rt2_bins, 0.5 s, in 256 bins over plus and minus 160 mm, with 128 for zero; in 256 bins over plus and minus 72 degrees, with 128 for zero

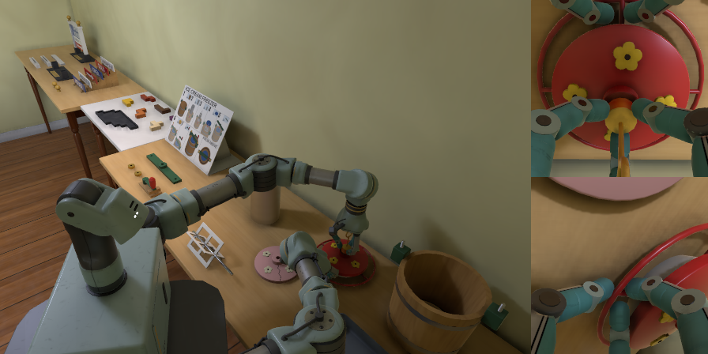R 543 233 22, 49 30 -82, 70 44 57, 13, tips 0 -14 147, 12 7 147, -13 7 147. L 625 282 81, 0 0 -100, -87 50 0, 23, tips 0 20 146, 16 -9 146, -17 -9 146. Base. Camera 226 -457 869, 15 82 -56, 99 -16 2

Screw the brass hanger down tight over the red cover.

0 128 128 128 128 128 128 229 128 128 127 128 128 128 128 128 128 128 129 128 128 127 23 241 128 128 128 129 127 129 127 127 129 128 128 128
